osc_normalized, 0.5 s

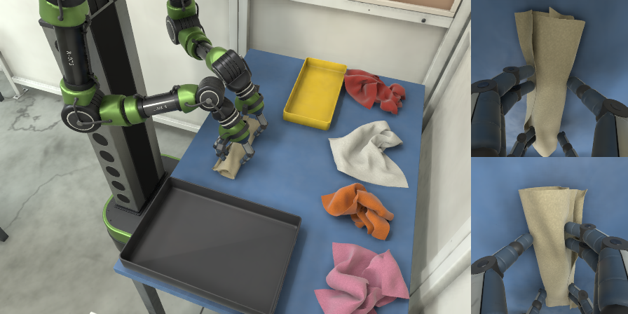R 392 -118 28, -3 0 -100, -100 4 3, 41, tips 0 -30 146, 12 27 147, -12 28 147. L 391 8 28, -3 0 -100, 100 -3 -3, 41, tips 0 31 146, 12 -27 147, -12 -27 147. Base. Camera 672 -813 892, -24 61 -75, 93 37 0

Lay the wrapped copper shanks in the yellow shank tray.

[0.000, -0.001, 0.024, 0.000, 0.000, 0.000, -0.12, 0.000, -0.041, -0.004, 0.000, 0.043, -0.001, 0.000, 0.043, -0.007, -0.001, 0.001, 0.025, 0.000, 0.000, 0.000, -0.11, 0.000, 0.040, 0.000, 0.000, -0.044, -0.001, 0.000, -0.049, -0.001, 0.000, 0.000, 0.000]
